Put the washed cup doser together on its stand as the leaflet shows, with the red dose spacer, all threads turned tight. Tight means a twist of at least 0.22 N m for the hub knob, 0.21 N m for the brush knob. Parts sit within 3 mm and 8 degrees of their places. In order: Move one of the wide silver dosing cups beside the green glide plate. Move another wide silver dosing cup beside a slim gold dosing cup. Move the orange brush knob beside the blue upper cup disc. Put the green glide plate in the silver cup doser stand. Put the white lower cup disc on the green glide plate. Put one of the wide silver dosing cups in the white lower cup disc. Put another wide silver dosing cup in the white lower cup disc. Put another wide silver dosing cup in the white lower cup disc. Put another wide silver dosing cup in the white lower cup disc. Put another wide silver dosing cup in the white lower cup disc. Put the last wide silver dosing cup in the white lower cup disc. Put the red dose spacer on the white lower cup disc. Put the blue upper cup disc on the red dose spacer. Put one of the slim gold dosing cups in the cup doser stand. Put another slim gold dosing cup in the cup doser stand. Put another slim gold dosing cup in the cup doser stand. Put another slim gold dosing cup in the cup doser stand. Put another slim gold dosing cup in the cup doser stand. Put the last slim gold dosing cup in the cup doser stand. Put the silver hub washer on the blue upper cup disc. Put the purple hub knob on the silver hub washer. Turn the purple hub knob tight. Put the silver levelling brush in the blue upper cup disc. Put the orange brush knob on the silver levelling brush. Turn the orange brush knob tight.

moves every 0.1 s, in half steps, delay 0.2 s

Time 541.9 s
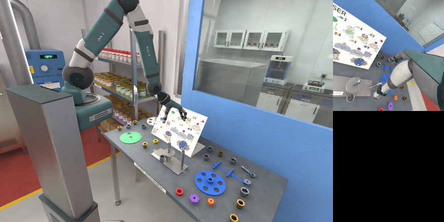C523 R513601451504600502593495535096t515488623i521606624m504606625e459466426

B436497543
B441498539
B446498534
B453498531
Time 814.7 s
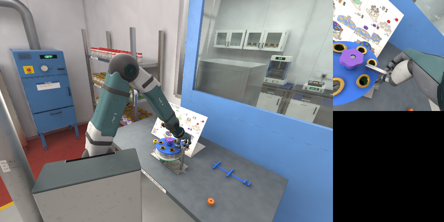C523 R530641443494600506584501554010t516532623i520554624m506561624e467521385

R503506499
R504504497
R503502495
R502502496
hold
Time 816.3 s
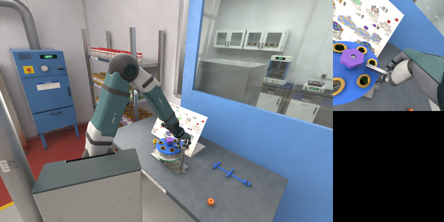C523 R530641443495600507584501554010t516533623i520554624m506561624e467521385

R501502498
hold
hold
hold
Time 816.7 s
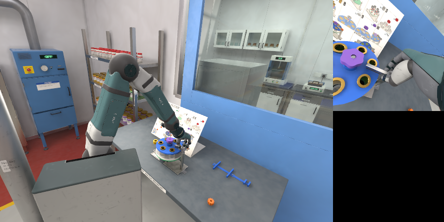C523 R530641443494600507584501554009t516533623i520554624m506561624e467521385

R501504498
hold
R502502501
R503500499
R501502498
hold
R501504498
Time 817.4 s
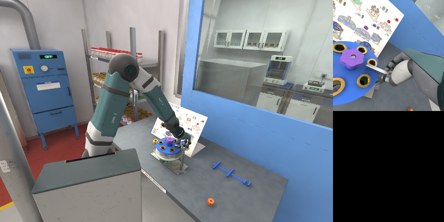C523 R530641443494600507584501554010t516533623i520554624m506561624e467521385

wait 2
R503500499
R503496499
R503484499
R504470497
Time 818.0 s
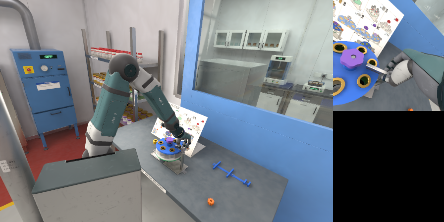C523 R530641443494600506584501554010t516533623i520554624m506561624e467521385

R504452497
R510442494
R537442473495502496500t500520493i500489496m499491496
R569454453490504493500
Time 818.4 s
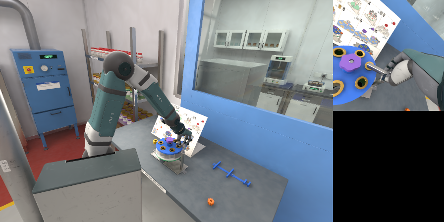C523 R531632443495600506584501554009t518533623i520555625m505559623e462519381

R594480436487504490500
R607508424485502489500
R608536423485502490500
R601560428485500490500
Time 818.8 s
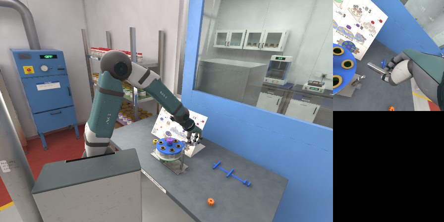C523 R549627430501600499585500552009t518533623i520555625m504559624e466520379

R578592444488500492500t498520492i500489495m500492496
R555616458492500494500
R530626474495500496500
R512622488
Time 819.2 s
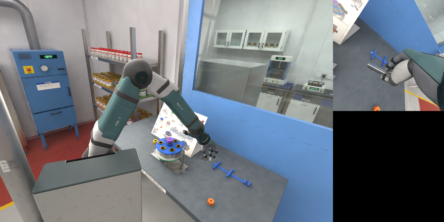C523 R564642420505599491586501552009t517533623i521555625m504559624e479525381

R503598495
R499572497
R498548499
R498534499
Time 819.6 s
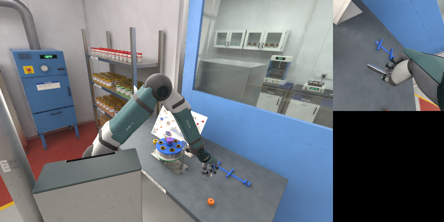C523 R568664417506599489586500552009t517533623i521555625m503559624e496537387

R500528500
R498528499
R500528500
R500528500
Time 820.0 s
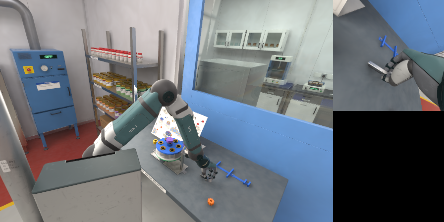C523 R567672417507599489586500552009t516533623i521555624m503559624e501542389

R500524500
R500518500
hold
R499502497i499490496m501492497
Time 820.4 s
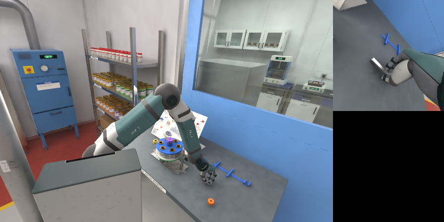C523 R567677417506599489586500552009t515533623i521555624m503559624e504545390

hold
hold
R500500500
hold
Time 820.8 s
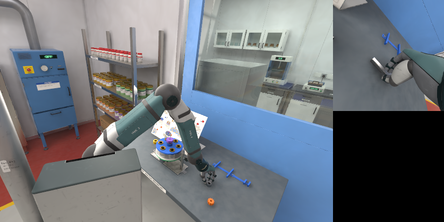C523 R567677417507599490586500552009t515533623i521555624m504559624e504546390

hold
hold
R500500500
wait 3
Rt501519493
R501502498t500509497i500495498m500496498
R502502496t500499500i500501500m500501500
R500504496t500498500i500503500m500503500
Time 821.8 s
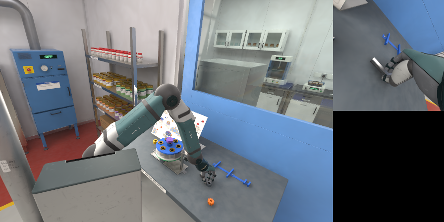C523 R567677418507599490586500552009t515533623i521555624m504559624e504546390

R500504496t500497500i500505500m500505500
Rt500489500i500517501m500512500
Rt500482501i500525501m500515501
Rt501481501i499526501
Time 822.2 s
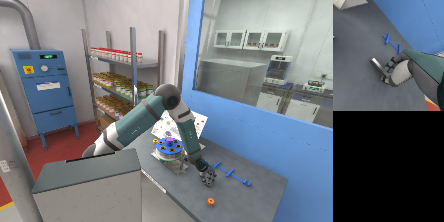C523 R567677417507599489586500552016t515529623i521557624m504563624e504546390

Rt501490501i499522500
Rt500501500i499515499
Rt500505500i500508500
Rt500507500i501502501
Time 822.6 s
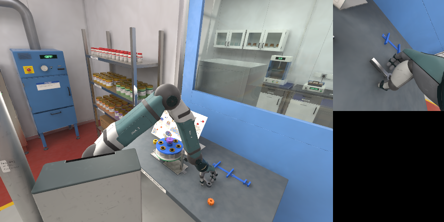C523 R567677417507599489586500552054t515511624i520585624m504577625e504546390

R503502499t501513499i501491501m500498499
R504498497502502501500t501521497i500483500m500495499
R503496493505510503500t502526494i500478499m500492498
R504494486509516504500t499492501i500495501m500502501
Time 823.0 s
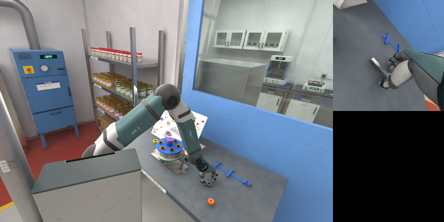C523 R568677417506599489586500551039t516524623i521582625m504575625e504546390

R505494485511520505500t499483503i500503501m500505501
R507496486511520505500t499482503
R508498484511520505500
R506498487509516504500i500501500
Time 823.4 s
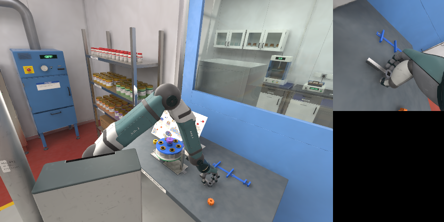C523 R568676415502600495591500541041t515520624i521576626m504576625e504545388

hold
R501498498
hold
hold
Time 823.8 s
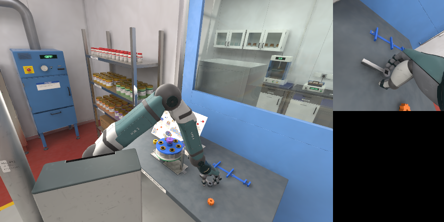C523 R569676413499600500595500532046t515516624i521577626m504577625e505545387

R500502500
R504504502
R506504501
R506504501
R504504502
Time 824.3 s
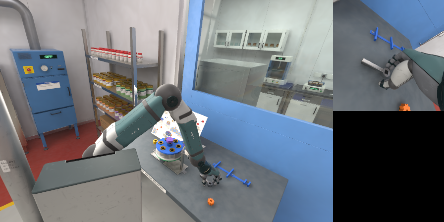C523 R570676413500600500595500532046t515516624i521577626m504577625e505546387

R502502501
hold
hold
Rt500502500i500498500m500499500
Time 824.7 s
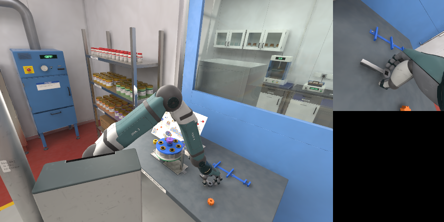C523 R570677413500600500595500532046t515516624i521577626m504577625e506546387

R499498502t500506500i500494500m500495500
R499496502
R499496502t500505500i500494500m500495500
Rt500504500i500494500m500495500
Rt500504500i500494500m500495500
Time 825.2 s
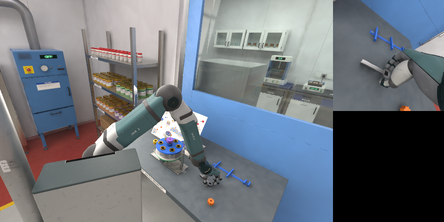C523 R570676413500600500595500532036t515521624i521572626m504573625e505546387

Rt500504500i500494500m500495500
Rt500505500i500494500m500495500
Rt500505500m500495500
Rt499500500i500499499m500495500
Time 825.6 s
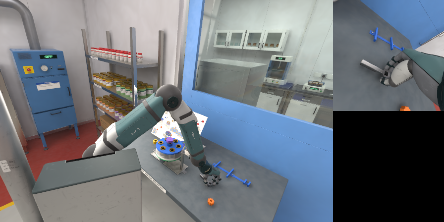C523 R570676414500600500595500532025t515526625i521565626m504566625e505546387

Rm500495500
R500496500t500508498i500493498m500499499
R498490499t501519495i500487497m500497498
R498472499t502523493i499486496m500496497
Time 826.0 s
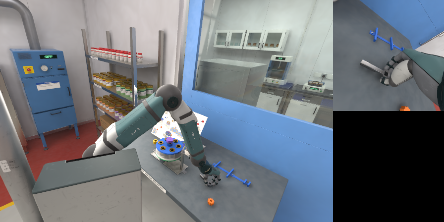C523 R570676414500600500595500532023t515525625i521563625m504562626e505546387

R498454499t502521494
R494430499502504501500i499486495m501495498
R488414497504506502500t503522493i499484494m501494498
R482404496506508501500t503525492i499482494m501493498
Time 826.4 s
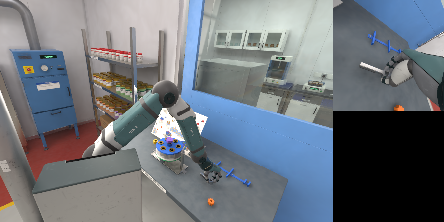C523 R570669413500600500595500532020t515527624i521563626m504563625e502542386

R478402496508510502500t504527490i499481493m500492497
R477402498507510503500
R477404498507510503500
R478406496507510503500t504526491
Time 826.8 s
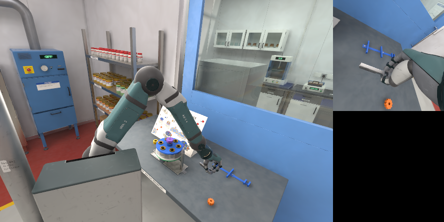C523 R566649413499600505597499526020t515528624i521562626m504563625e489530381

R479410497507510503500
R484430497505508503500
R489452499504506502500
R496476500
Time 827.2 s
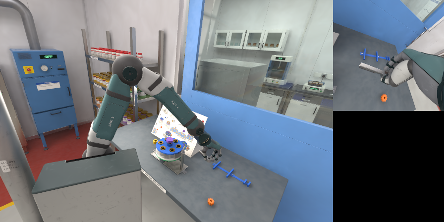C523 R561628412498599511598500519019t515528624i522562626m504563625e470520375

R497490501
R499498502
hold
hold
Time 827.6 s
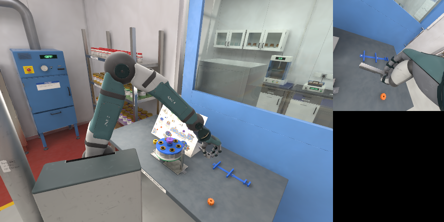C523 R560625412498599512598500517019t515528624i522562626m504563625e468519374

hold
R484498515500496500500
R466496535500490500500
R445494556499482502500
R431492571496476503500
